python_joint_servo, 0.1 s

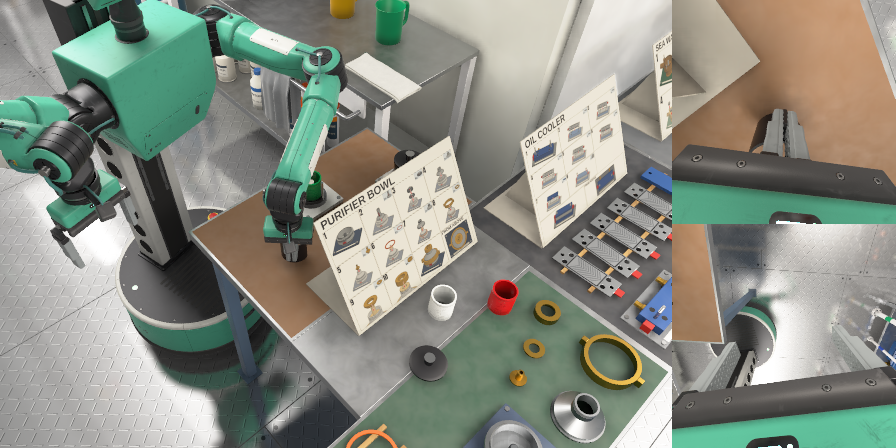R joints -5 126 19 103 127 -92 22, 465 -452 353, 0 0 -100, 0 -100 0, 110. L joints 95 -1 -105 73 -81 78 13, 604 -114 47, 0 1 -100, -86 -51 -1, 4. Torso joints 566. Base. Camera 1162 -735 1115, -37 54 -75, 82 57 0
right.servo_j([-0.095, 2.191, 0.327, 1.805, 2.217, -1.600, 0.380])
right.gripper.move(0.110)
left.servo_j([1.657, -0.014, -1.828, 1.270, -1.416, 1.355, 0.224])
left.gripper.move(0.004)
torso.move(0.566)
base.move(0.000, 0.000, 0.000)

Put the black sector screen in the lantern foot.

left.servo_j([1.697, -0.009, -1.800, 1.276, -1.389, 1.392, 0.221])
left.gripper.move(0.000)
